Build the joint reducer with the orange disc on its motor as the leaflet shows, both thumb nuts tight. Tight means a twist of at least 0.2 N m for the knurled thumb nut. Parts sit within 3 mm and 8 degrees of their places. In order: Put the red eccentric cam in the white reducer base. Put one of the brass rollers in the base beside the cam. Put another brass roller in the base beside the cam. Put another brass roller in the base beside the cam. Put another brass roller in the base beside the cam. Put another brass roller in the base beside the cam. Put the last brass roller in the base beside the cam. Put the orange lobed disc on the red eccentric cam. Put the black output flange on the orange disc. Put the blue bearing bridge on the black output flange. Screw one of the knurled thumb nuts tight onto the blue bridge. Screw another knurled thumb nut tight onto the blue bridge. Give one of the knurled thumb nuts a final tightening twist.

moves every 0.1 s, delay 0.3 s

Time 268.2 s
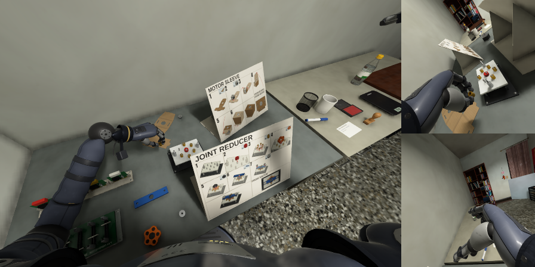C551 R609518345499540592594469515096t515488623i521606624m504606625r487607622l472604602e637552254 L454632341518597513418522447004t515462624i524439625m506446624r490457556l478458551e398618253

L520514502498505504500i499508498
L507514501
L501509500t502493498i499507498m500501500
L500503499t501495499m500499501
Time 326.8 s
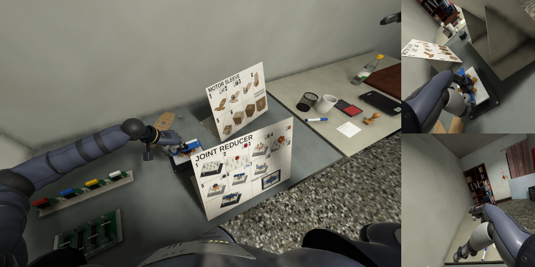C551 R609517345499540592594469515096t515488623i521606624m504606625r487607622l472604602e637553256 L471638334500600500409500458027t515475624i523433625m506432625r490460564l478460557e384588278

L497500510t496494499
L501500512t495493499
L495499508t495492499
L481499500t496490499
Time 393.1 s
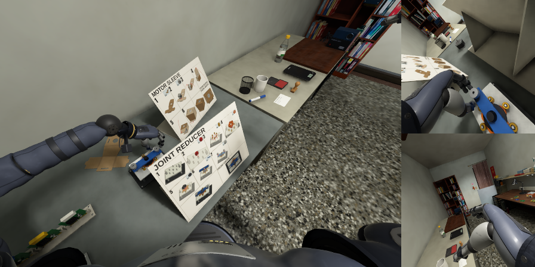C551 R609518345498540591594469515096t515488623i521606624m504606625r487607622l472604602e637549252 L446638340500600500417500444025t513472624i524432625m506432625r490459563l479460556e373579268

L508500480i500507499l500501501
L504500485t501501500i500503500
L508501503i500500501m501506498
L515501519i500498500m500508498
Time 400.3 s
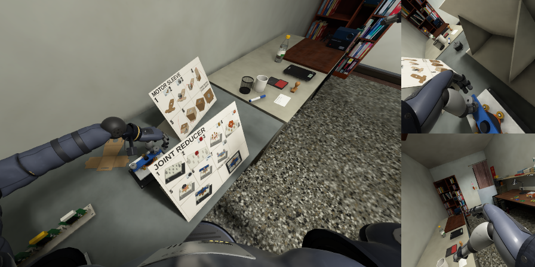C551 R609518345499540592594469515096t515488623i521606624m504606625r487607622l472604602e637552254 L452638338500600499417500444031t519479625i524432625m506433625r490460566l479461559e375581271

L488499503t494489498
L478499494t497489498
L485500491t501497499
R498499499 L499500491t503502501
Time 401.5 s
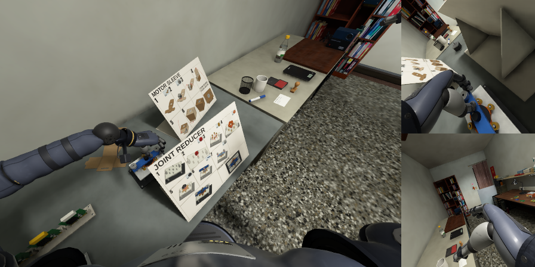C551 R609518345499540592594469515096t515488623i521606624m504606625r487607622l472604602e637551254 L449638332500600501417501444029t515475624i524434625m506427626r490460566l479461559e372579265

L494499507t497495500
R500499499 L495500509t495494499
L498500511t495493499m500499500
L499500510t494491498
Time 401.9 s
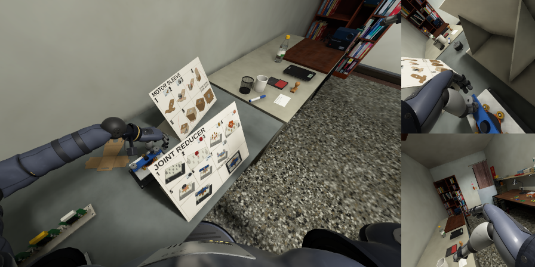C551 R609518345499540592594469515096t515488623i521606624m504606625r487607622l472604602e637551254 L452638338500600500417500444032t519479625i524432625m506433625r490460566l479461559e375581270

L489500502t496489498
L478499494t498489498
L485499491t501496500
R498499499 L499500491t502502501
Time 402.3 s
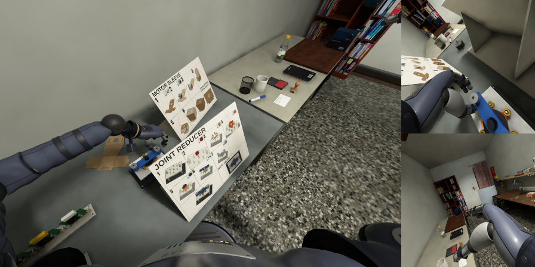C551 R609518345499540592594469515096t515488623i521606624m504606625r487607622l472604602e637550252 L450639341500600500417500444032t513478625i524431625m507432626r490460566l479461559e376582271

L509501486t502504501i500504500
L512501480i500506500
L508500480t501502500i500507499
L504500485m500504499
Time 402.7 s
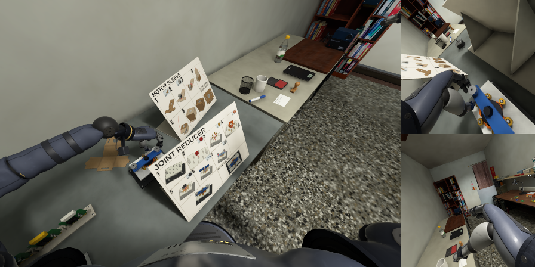C551 R609518345499540591594469515096t515488623i521606624m504606625r487607622l472604602e637550253 L446638338501600501417501444028t514472624i524427626m507431626r490460566l479461559e373580267

L508500503i500500499m500507498
L515501519i500498500m500508497
L509500518m500505498e510502517
L499500509m500500501
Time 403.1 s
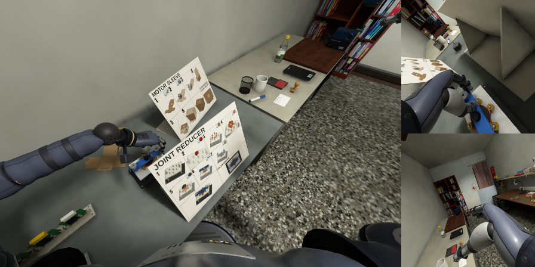C551 R609518345499540592594469515096t515488623i521606624m504606625r487607622l472604602e637551254 L449638332500600500417500444029t515474624i524434625m507427627r490460566l479461559e372580265

Re500501500 L494499507m500498501
L494500509t495495499
R500501501 L498500512t494494499
R501501502 L499500511t493492499
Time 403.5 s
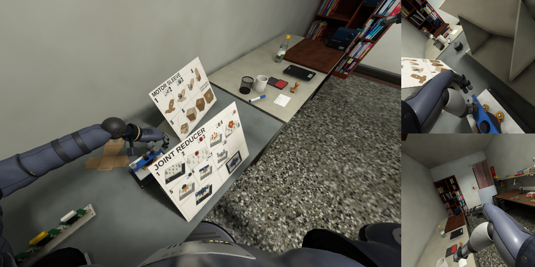C551 R609518345499540592594469515096t515488623i521606624m504606625r487607622l472604602e637551254 L452638339500600500417500444032t519479625i524432625m506433625r490460566l479461559e375581271

L488499502t494489498
L478499494t498488498
L485500491t501496499
R498499499 L499500491t503502501
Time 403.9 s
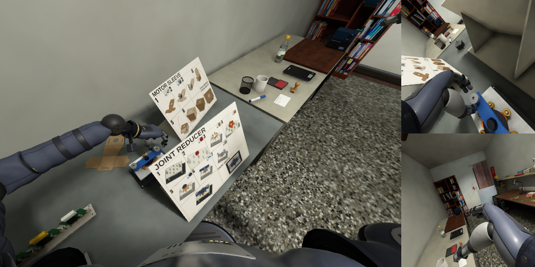C551 R609518345499540592594469515096t515488623i521606624m504606625r487607622l472604602e637550252 L450638342500600500417500444032t513479625i524432625m506432625r490460566l479461559e376581272

L509501486t503504501i500504500
L512501480i500506499
L507500480i500507499
L503500485m500504499
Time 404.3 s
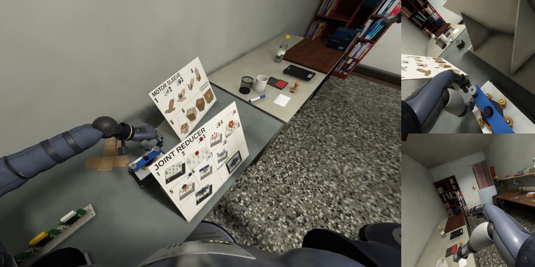C551 R609518345498540592594469515096t515488623i521606624m504606625r487607622l472604602e637551253 L446638338501600501417501444028t514472624i523427626m506432625r490460566l479461559e373579267

L501501502i500500501m500507498
L501501518i500499500m500509498
L500501517i500498500m500508498
L500500507i500499500
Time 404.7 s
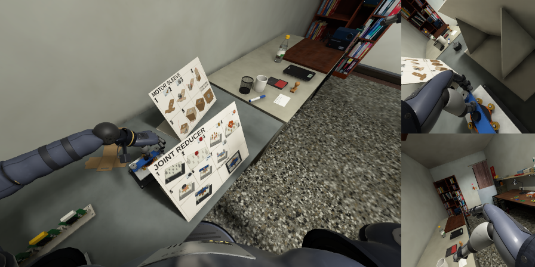C551 R609518345499540592594469515096t515488623i521606624m504606625r487607622l472604602e637551254 L449638333500600501417501444029t515474624i524434625m506426627r490460566l479461559e372579265

Lm500499500
hold
R500500500 Lm500497501
hold
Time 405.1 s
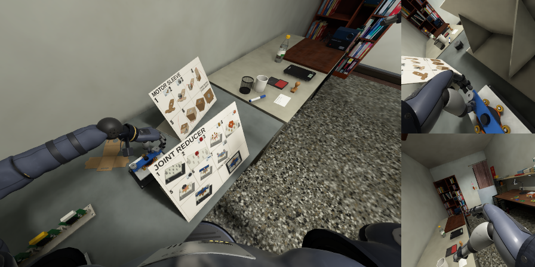C551 R609518345499540591594469515096t515488623i521606624m504606625r487607622l472604602e637551253 L449638337500600500417500444026t515474624i524432625m507435624r490460566l479461559e374580268

R501500500 L505501500
R500500499 L512500500
L512500500
R500500501 L504499502
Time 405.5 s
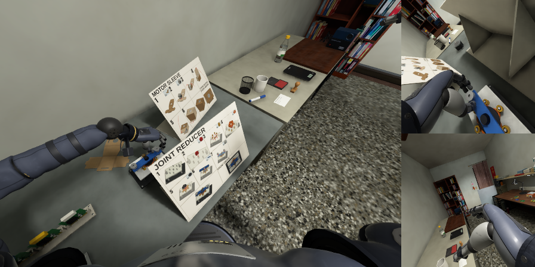C551 R609518345499540591594469515096t515488623i521606624m504606625r487607622l472604602e637550252 L450638337500600500417500444028t515475624i524432626m507432625r490460566l479461559e374581268

L497500505t501493499
L495500508t501492499
R501500499 L497499510t499491499
L500499512t497490499
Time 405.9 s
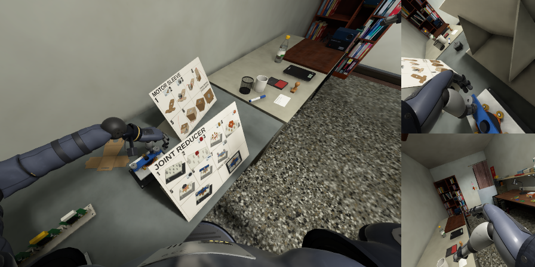C551 R609518345498540592594469515096t515488623i521606624m504606625r487607622l472604602e637551254 L452638338500600500417500444034t515480625i524432626m507432625r490460566l479461559e376582270

R499500501 L494499507t496488498
L481500498t497486498
L480500493t499489498
L493500492t501500500
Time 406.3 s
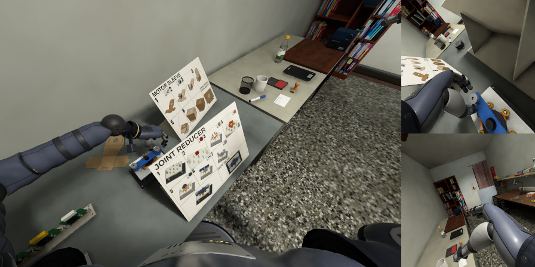C551 R609518345499540592594469515096t515488623i521606624m504606625r487607622l472604602e638549252 L451638341500600500417500444034t516481625i524432626m507432625r490460566l479461559e377582272

L505500489t501505501
L512500482t501506501i500505499e498497498
L511501479i500507499
L504500482t500502500i500506498
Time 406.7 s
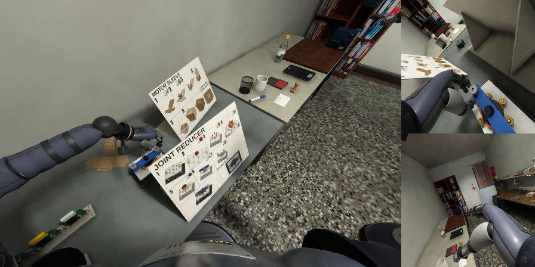C551 R609518345499540592594469515096t515488623i521606624m504606625r487607622l472604602e637552254 L445638339500600501417501444025t514469623i523427626m507432625r490460566l479461559e373580267

L505501494i500501499m500506498
L513501513i500499500m499508498
L513500521m499507498
L503500515m500501500
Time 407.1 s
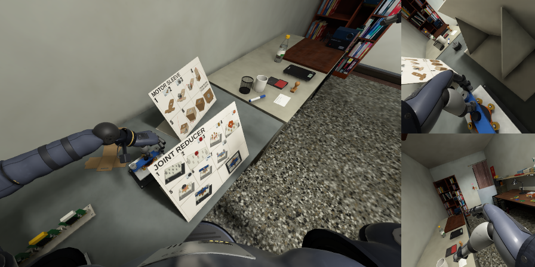C551 R609518345499540592594469515096t515488623i521606624m504606625r487607622l472604602e637552254 L449638332500600501417501444029t515474624i524434625m507426627r490460566l479461559e371579265

L496499508
L493500507m500498500
R500500500 L496500510t494494499m500498500
L500500512t493493499
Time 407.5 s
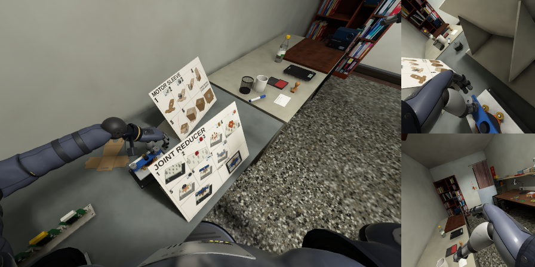C551 R609518345499540592594469515096t515488623i521606624m504606625r487607622l472604602e637552254 L452638338500600499417500444031t520479625i524432625m506434625r490460566l479461559e375581270

L495499507t493490498
L481499498t496488498
L479500492t499491498
R498499499 L492500492t502500500
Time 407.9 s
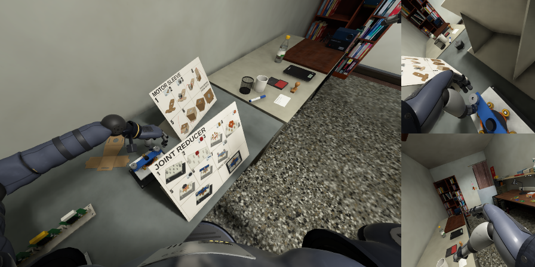C551 R609518345499540592594469515096t515488623i521606624m504606625r487607622l472604602e638550252 L451638341500600500417500444034t514481625i524432625m506431625r490460566l479461559e376581272

L505501489t503503501
L512501482t503504501
L511500479t502503501i500506499
R500499498 L504500481i500505499m500502500
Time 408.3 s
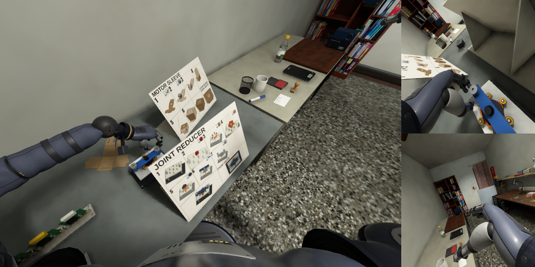C551 R609518345498540592594469515096t515488623i521606624m504606625r487607622l472604602e637551253 L445638339500600501417501444026t512471623i523427626m506431625r490460566l479461559e373579267

L505501493i500501500
L513501513i500499500m500508498
L513501521m500507499
L504500514m500502500
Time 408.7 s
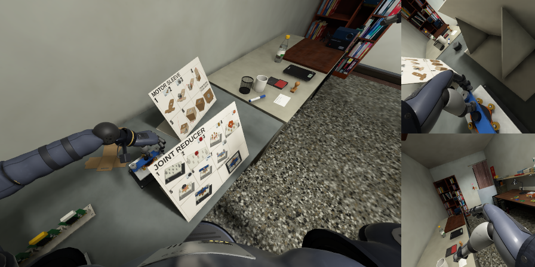C551 R609518345499540592594469515096t515488623i521606624m504606625r487607622l472604602e637552254 L449638332500600501417501444030t515475624i524433625m506426626r490460566l479461559e372579265

L496499507m500499500
L493500507t495495499m500498500
L496500511t494494499
L500500513t493493498
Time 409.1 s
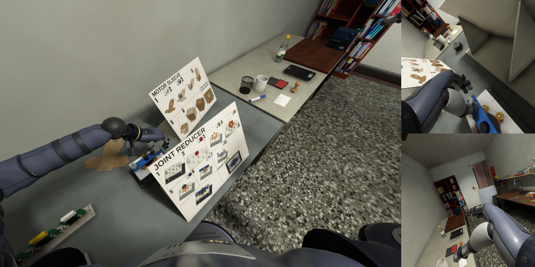C551 R609518345499540592594469515096t515488623i521606624m504606625r487607622l472604602e637552254 L452638338500600500417500444031t520479625i524432625m506434625r490460566l479461559e375582270

L495500507t493490498e499495502
R502501500e501493494 L481499497t496488498
R501500499e501494494 L479499492t499490498
L492500491t502500500
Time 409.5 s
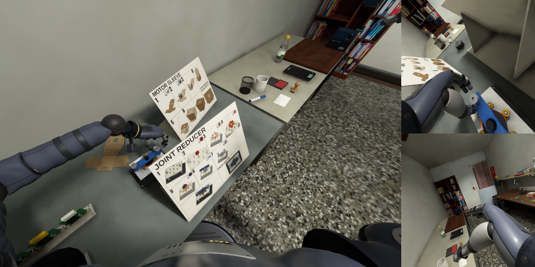C551 R609518345499540592594469515096t515488623i521606624m504606625r487607622l472604602e637552254 L451638341500600500417500444034t514481625i524432625m506432625r490460566l479461559e377582272

R498499500 L505501489t503503501
L512501482t503505501i500505499
L511501479t502503501i500507499
L505500481i500506500
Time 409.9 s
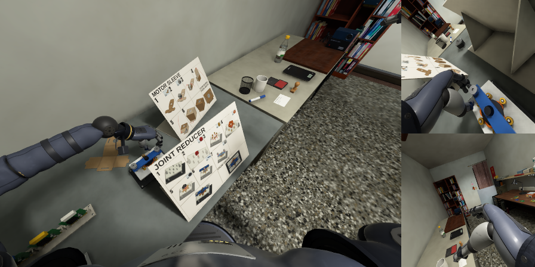C551 R609518345499540592594469515096t515488623i521606624m504606625r487607622l472604602e637550253 L445638339500600501417501444026t512471623i523427626m506432625r490460566l479461559e373579268

L500501493i500501500m501505499
L498501514i500499500m500507498
L498501521i500498500m500508498
L498501513m499508498
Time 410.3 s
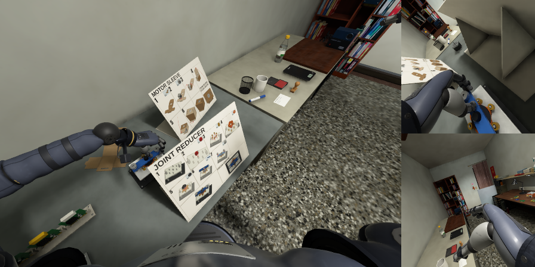C551 R609518345498540592594469515096t515488623i521606624m504606625r487607622l472604602e637552254 L449638332500600501417501444030t515475624i524434625m506426626r490460566l479461559e372579265

Lm500502500
L500500499m500499500
Lm500497501
R501500500
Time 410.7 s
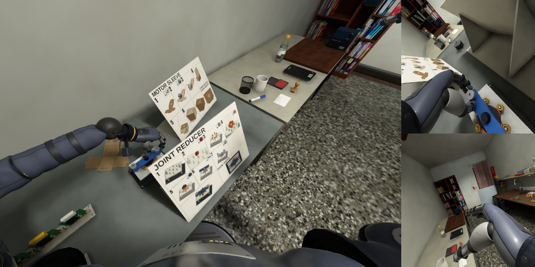C551 R609518345499540591594469515096t515488623i521606624m504606625r487607622l472604602e637551254 L448639338500600500417500444026t515475624i524432625m506434624r490460566l479461559e374580268

Lt500496500i500503500m500503500
Lt500495500i500504500m500505500
R499500500 Lt500495500i500504500
Lt500495500i500499500m500505500
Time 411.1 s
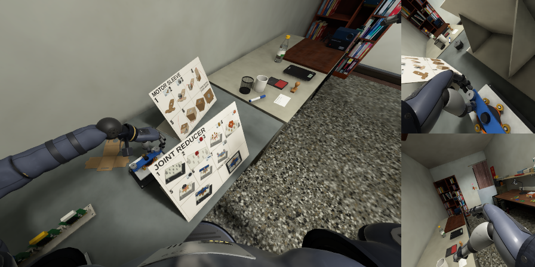C551 R609518345499540592594469515096t515488623i521606624m504606625r487607622l472604602e637550253 L449639338500600500417500444028t515475624i524432625m506432625r490460566l479461559e374580268

Lt500494498i500503499m500503499r500500499
Lt502479493i499510497m499509496r500500497l500499498
Lt503468486i498516495m499514493l500500497
Lt503475490i498513496m499511494r500500497
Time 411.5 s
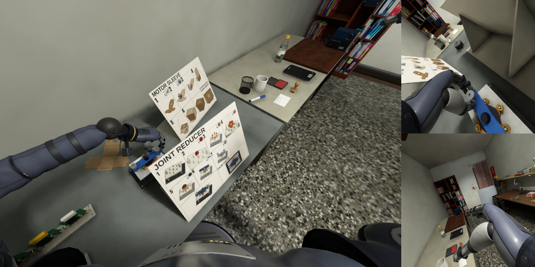C551 R609518345499540591594469515096t515488623i521606624m504606625r487607622l472604602e637551253 L449638338500600500417500444021t515471625i524434625m507436626r490460566l479461559e374580268

L501500500500501500500t503475491i498514496m500511495r500500497l501500498
L501499500500505500500t503476491r500500497l501499498
R500500500 L501499500500509500500t504474490r500500497l501499498
L501500500500511500500t504470487i497516494m499513494r500500497l500500498
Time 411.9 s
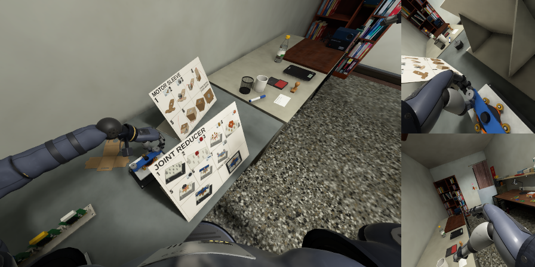C551 R609518345499540592594469515096t515488623i521606624m504606625r487607622l472604602e637551253 L448639338500600500417500444016t515468624i524435625m506438624r490460563l479461557e374580268

L501500500500511500500l500500498
L501500499500511500500t503468486i497517494r500499497l500500498
L501500500500511500500t504465484i497519493m500514494l500499498
L501500500500511500500
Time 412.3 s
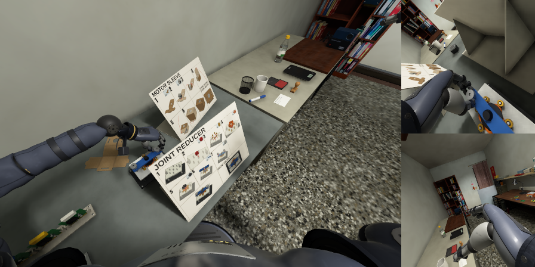C551 R609518345499540592594469515096t515488623i521606624m504606625r487607622l472604602e637551254 L448639338500600500410500456016t516468624i524436625m506439624r491460560l479460554e375580269

L501500500500511500500m500513494r499499498l500499499
L501500499500511500500t502465484l500499499
L501500499500510500500
L501500499500507500500
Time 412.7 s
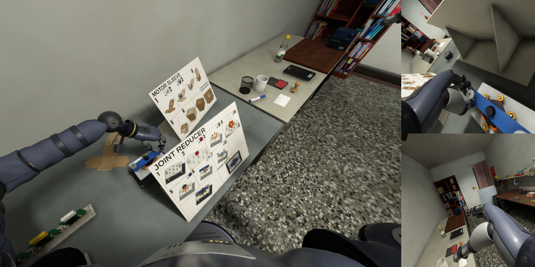C551 R609518345499540592594469515096t515488623i521606624m504606625r487607622l472604602e637551254 L449639338500600500404500473015t517469624i524435625m505440624r490459557l479459552e377581272

hold
hold
L501500499500505500500
L501500498500509500500t500465483i497520493r500499500
